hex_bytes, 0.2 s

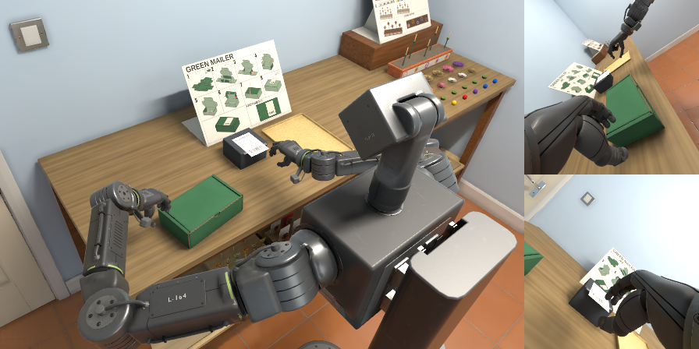R 91 848 1012, -36 82 44, -52 -57 64, 25, tips 12 21 105, 20 58 106, 5 59 105, -8 34 56, -18 33 50. L -231 835 738, 7 99 12, -47 14 -87, 41, tips 12 -12 104, 18 -66 105, 3 -66 105, -10 -67 102, -23 -69 92. Base. Camera 1770, 4 67 74, 100 -5 0

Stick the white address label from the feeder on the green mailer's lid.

7D18888F17027FF800AFA8008008008008008008008008008008008008008008008008008008008008007D6800800800800800800800800800800800800800800800800800800
